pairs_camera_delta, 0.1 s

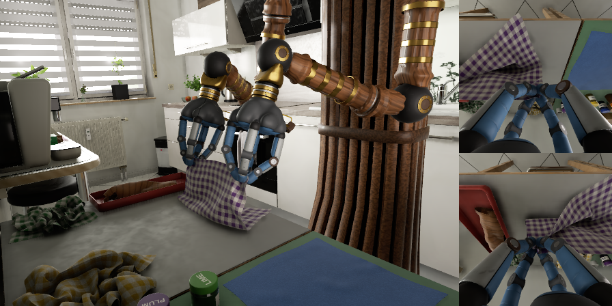R -108 19 907, -26 97 -2, -12 -5 -99, 7, tips 0 -11 181, 12 2 181, -1 16 181, -10 3 181. L 33 52 717, -25 97 -1, 96 25 -13, 6, tips 0 14 177, 9 2 175, -2 -12 176, -12 -1 176. Base. Camera 1100, -5 -97 -22

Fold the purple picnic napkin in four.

R: position x=+10 y=+1 z=+10 rotation rx=-1.3 ry=-0.3 rz=+1.7 grip=-7 thumb thumb_x=+0 thumb_y=+17 thumb_z=-10 index index_x=-23 index_y=-2 index_z=-14 middle middle_x=+1 middle_y=-23 middle_z=-14 ring ring_x=+22 ring_y=-2 ring_z=-14 | L: position x=+9 y=+2 z=+8 rotation rx=-1.2 ry=-0.2 rz=+1.3 grip=-6 thumb thumb_x=+0 thumb_y=-8 thumb_z=-4 index index_x=-11 index_y=-2 index_z=-7 middle middle_x=+1 middle_y=+13 middle_z=-8 ring ring_x=+14 ring_y=+1 ring_z=-8 | base forward=+0 left=+0 turn_left=+0.0
